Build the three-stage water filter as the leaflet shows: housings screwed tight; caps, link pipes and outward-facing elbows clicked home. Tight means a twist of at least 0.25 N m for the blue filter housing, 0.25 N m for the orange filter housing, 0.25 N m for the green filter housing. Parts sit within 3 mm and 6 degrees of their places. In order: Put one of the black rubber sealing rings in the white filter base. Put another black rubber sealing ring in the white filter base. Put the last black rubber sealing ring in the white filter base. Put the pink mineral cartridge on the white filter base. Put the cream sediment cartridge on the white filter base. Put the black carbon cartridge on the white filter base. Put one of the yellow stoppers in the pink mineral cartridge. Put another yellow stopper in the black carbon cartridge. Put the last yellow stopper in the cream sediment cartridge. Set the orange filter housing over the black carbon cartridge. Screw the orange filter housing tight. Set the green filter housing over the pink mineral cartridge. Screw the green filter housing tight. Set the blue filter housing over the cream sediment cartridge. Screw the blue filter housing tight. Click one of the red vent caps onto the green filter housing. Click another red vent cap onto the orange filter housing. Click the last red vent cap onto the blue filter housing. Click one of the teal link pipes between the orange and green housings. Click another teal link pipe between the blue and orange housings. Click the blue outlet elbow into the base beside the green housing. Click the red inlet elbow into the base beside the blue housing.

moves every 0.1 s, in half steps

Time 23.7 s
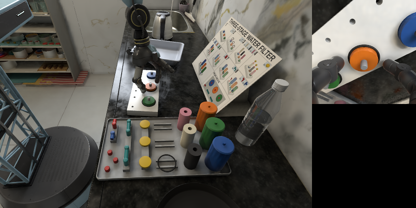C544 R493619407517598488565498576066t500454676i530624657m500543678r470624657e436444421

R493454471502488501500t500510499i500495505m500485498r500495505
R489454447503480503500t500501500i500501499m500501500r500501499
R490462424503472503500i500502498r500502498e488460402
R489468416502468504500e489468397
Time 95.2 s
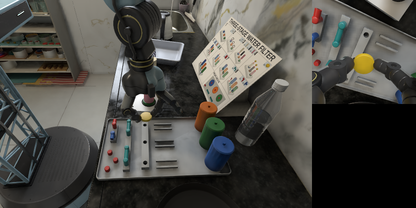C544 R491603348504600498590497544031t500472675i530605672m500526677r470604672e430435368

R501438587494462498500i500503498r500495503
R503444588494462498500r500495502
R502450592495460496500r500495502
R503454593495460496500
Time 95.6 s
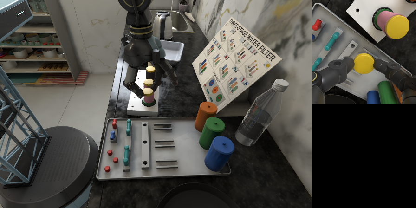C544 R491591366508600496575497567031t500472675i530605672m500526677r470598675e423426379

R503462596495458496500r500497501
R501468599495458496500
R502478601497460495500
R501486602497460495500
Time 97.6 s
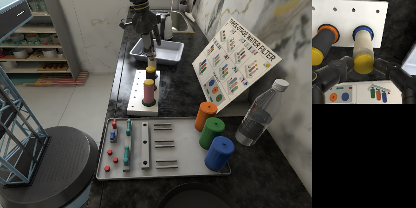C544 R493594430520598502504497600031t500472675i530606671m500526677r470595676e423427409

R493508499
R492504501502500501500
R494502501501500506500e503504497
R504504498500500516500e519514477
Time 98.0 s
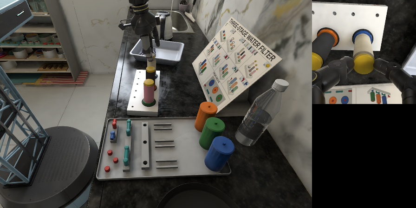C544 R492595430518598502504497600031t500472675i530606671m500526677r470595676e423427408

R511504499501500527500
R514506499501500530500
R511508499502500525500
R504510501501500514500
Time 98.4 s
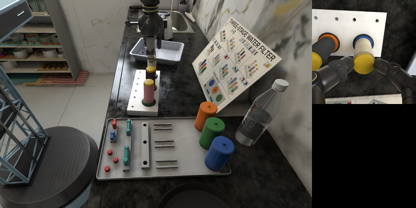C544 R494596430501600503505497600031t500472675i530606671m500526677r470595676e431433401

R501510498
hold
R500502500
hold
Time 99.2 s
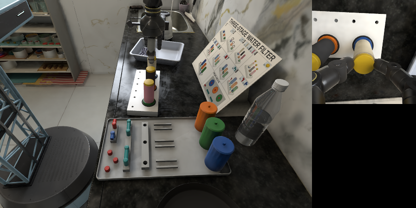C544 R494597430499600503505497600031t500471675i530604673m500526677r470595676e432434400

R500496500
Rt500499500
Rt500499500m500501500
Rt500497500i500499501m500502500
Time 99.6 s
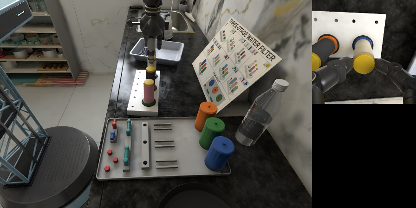C544 R494597430499600503505497600036t500470675i530606671m500528678r470595676e432434400

Rt500492500i500506496m500507500r500510495
Ri500512491m500507500r500517491
Rt500495500i500512490r500517491
Ri500510493r500516489
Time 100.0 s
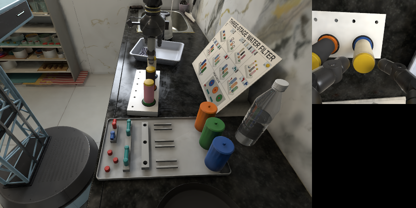C544 R494597430499600503505497600049t500463675i530613667m500535678r470611668e432434400

R500492500i500508494r500514490
R500478500i500505496r500511491
R500466500i500507494
R498464499i500506495r500503497
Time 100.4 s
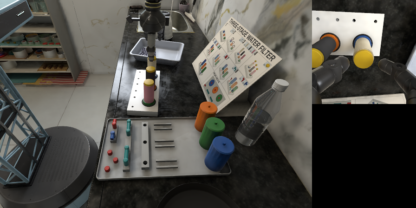C544 R494593430499600503505497600050t500463675i530620661m500536678r470623658e430432399

R498474499
hold
hold
hold
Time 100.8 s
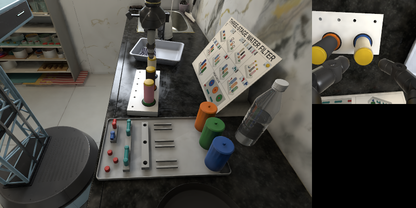C544 R494590430499600503505497600050t500463675i530623658m500536678r470624657e428430398

hold
hold
Rt500492503i500497502m500508502r500496504
Rt500474506i500488509m500524505r500485512
Rt500457504i500476516m500543503r500474518
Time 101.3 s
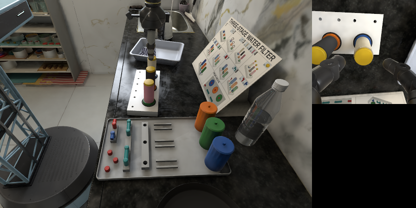C544 R494590430499600503505497600066t500455678i530617664m500544680r470620661e428430398

Rt500454498i500480512m500544498r500471517
Rt500466495i500489506m500528496r500479511
Ri500498500m500516496
Rt500490497
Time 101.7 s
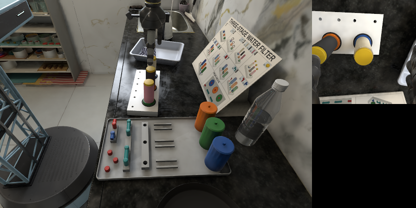C544 R494590430499600503505497600152t500410677i530591680m500588679r470592678e428430398

Rt500496498
R500498500t500500499i500499498m500499500r500497500
R504494495500498500500t500505500i500495498m500494500r500494500
R508490491t500508500i500491498m500491500r500492500
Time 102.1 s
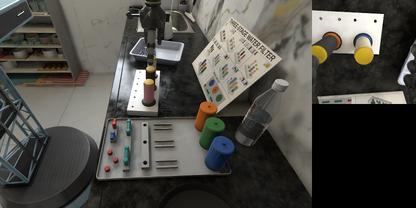C544 R494589430499600503504497600151t500411676i530585680m500586679r470586679e428430398

R515488479500496500500t500510500i500492498m500490500r500491500
R521492468500492500500t500510499i500492498m500490499r500490499
R530496455500488500500t500508499i500492499m500490499r500489499
R535500448500486500500t500507499i500491499m500490499r500490499
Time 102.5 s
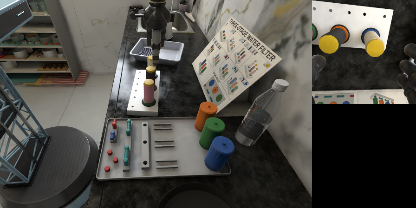C544 R499587423499600503498497600127t500422676i530574678m500572678r470573678e428430394

R540502442500484500500t500506500i500490500m500490500r500490500
R540504442498482499500t500507500i500489500m500489500r500490500
R542504444498482499500t500508499i500489500m500489500r500489500
R539506444498480499500t500508499i500489500m500488500r500488500
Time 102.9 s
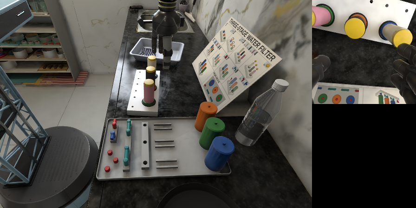C544 R506588413498600502487497599109t500429676i530563678m500561678r470562678e432434386

R541506441498478499500t500508499i500489500m500489500r500488500
R541506441498478499500t500509500i500488500m500488500r500488500
R539506444500478500500t500510500i500494500m500495500r500495500
R539504444498476499500t500510500i500495500m500495500r500495500
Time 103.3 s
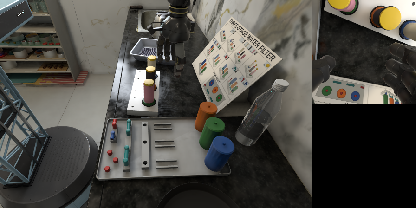C544 R515589400498600502470498595085t500440676i530550678m500549678r470549678e435439378

R539506441498476499500t500511500i500496500
R542504444498476499500t500510500
R542506444498476499500t500507500i500494500m500495500r500494500
R540504442498476499500t500501500i500499500m500499500r500499500
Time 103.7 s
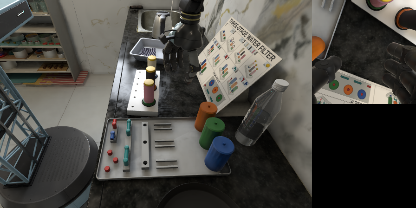C544 R523590388499600501454499589072t500450676i530545678m500545678r470545678e438444370

R539506444500478497500t500502500
R539504444501478498500
R539506444500478500500m500501500
R541506441498478499500
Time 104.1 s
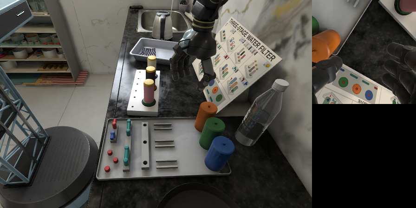C544 R531591377499600501440499580071t500451676i530546678m500545678r470546678e441450362

R542506444500480497500
R540504442500482497500
R539506441498482499500
R537508445498484499500
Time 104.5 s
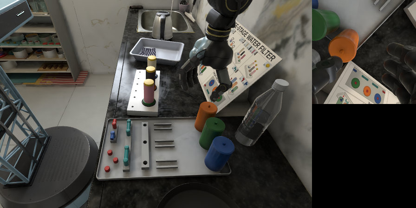C544 R539593365499600500430499571071t500451676i530546678m500545678r470546678e444457355

R533512454498488499500
R528512460498490499500
R520516473
R513514485501496498500
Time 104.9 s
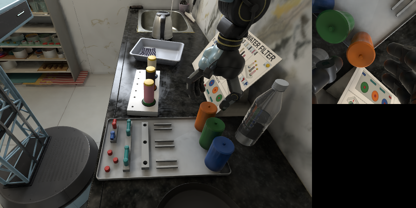C544 R544595358500600500426500567071t500451676i530546678m500545678r470546678e446464351

R504510495
hold
R500500500498500499500
hold
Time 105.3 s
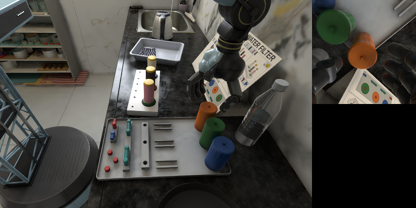C544 R545596358500600500426500567071t500451676i530546678m500545678r470546678e446465350

hold
R501516496
R502534494
R502542494
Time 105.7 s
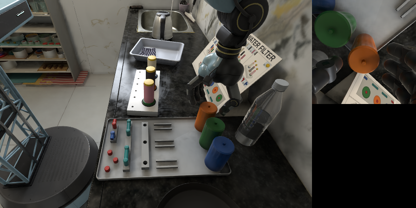C544 R545599357500600500426500567071t500451676i530546678m500545678r470546678e447467350

R501534498
R499520502
R499508502
hold
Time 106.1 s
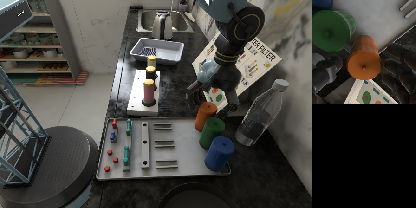C544 R545604357500600500426500567071t500451676i530546678m500545678r470546678e449470350

hold
Rt500502500i500499500m500498500r500498500
Rt500505500i500495500m500495500r500495500
hold
Rt500505500i500495500m500495500r500495500
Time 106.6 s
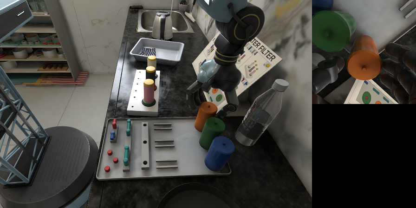C544 R545604357500600500426500567063t500455676i530542678m500541678r470541678e449470350

Rt500505500i500495500m500495500r500495500
Rt500505500i500495500m500495500r500495500
Rt500505500i500495500m500495500r500495500
Rt500499500i500495500m500501500r500495500
Rt500499500i500496500r500495500
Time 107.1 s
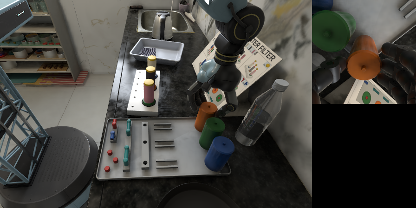C544 R545604357500600500426500567057t500459676i530537678m500539678r470536678e449470350

Ri500495500r500496500
Ri500496500r500496500
Ri500496500r500496500
Ri500496500r500496500
Ri500496500r500496500
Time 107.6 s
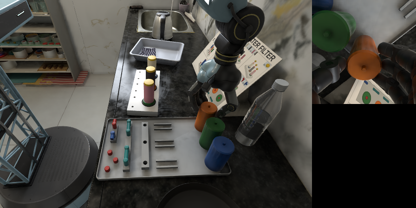C544 R545604357500600500426500567059t500458676i530530678m500540678r470529678e449470350

Ri500496500r500496500
Ri500496500r500496500
Ri500496500r500496500
Ri500496500r500499500
Ri500496500r500501500
Ri500496500
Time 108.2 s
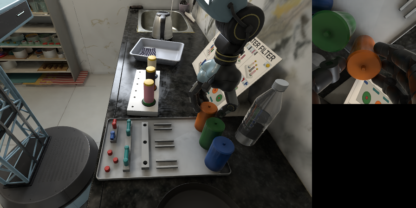C544 R545604357500600500426500567060t500457676i530524678m500540678r470526678e449470350

Rt500501500i500501500r500499500
Rt500505500i500499500m500498500r500497500
Rt500509499i500498499m500496500r500495499
Rt500510498i500495498m500495499r500495498
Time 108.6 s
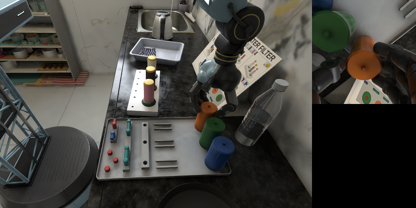C544 R545604357500600500426500567056t500460676i530523678m500539678r470525678e449470350

R500496500m500495499
R499478502t500509498i500494499m500493499r500494499
R495454503500496500500
R480436517500490500500
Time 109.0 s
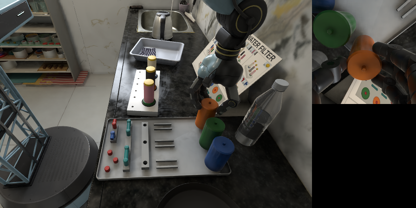C544 R544599357500600500424500565055t500460676i530522678m500539678r470524678e447467350

R465432533500482500500m500494499
R448436550500474500500
R436444559499470502500
R431450565500466503500
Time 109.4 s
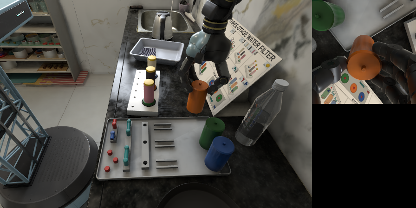C544 R534587367501600499414501551055t500460676i530522678m500538678r470524678e440453352

R430454566500462503500
R430454566502460501500
R428454568502458501500
R428454568500458503500
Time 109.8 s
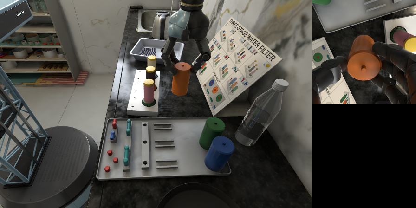C544 R519577381501600500403501524055t500460676i530522678m500538678r470524678e431440354

R430456566500458503500
R430456566500460503500
R430456566502462501500
R430456569502466501500
